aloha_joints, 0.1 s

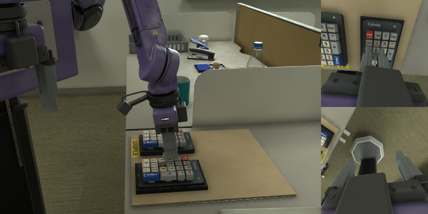R joints 151 47 47 124 -26 -93 85, 386 -175 271, 0 0 -100, 0 -100 0, 94. L joints 144 -13 15 115 -5 -27 72, 449 135 72, 10 8 -99, 57 -82 -1, 16. Torso joints 690. Base. Camera 794 -404 466, -52 75 -40, 82 57 -1
[2.511, -0.235, 0.261, 2.007, -0.090, -0.470, 1.259, 0.17, 2.644, 0.812, 0.828, 2.165, -0.449, -1.615, 1.490, 1.00, 0.690, 0.000, 0.000, 0.000]

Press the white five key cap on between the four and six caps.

[2.522, -0.278, 0.276, 2.010, -0.032, -0.468, 1.340, 0.16, 2.644, 0.812, 0.828, 2.166, -0.450, -1.614, 1.490, 1.00, 0.690, 0.000, 0.000, 0.000]
